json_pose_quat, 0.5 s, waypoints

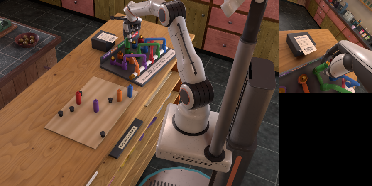R 523 -614 120, 1 -1 -100, 26 -97 1, 1, tips 5 50 177, 35 82 178, 9 63 98, -14 59 88, -31 58 79. Base. Camera 84 1125 1234, 15 -74 -65, -97 -23 5
{"arm": {"position": [0.523, -0.614, 0.120], "rotation": [0.004, 0.991, 0.132, 0.002], "gripper": 0.001, "thumb": [0.005, 0.050, 0.177], "index": [0.035, 0.082, 0.178], "middle": [0.009, 0.063, 0.098], "ring": [-0.014, 0.059, 0.088], "little": [-0.031, 0.058, 0.079]}, "base": [0.000, 0.000, 0.000]}

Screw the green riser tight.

{"arm": {"position": [0.523, -0.613, 0.120], "rotation": [-0.002, 0.991, 0.131, -0.002], "gripper": 0.000, "thumb": [0.022, 0.054, 0.175], "index": [0.023, 0.079, 0.176], "middle": [0.009, 0.063, 0.097], "little": [-0.030, 0.058, 0.078]}}
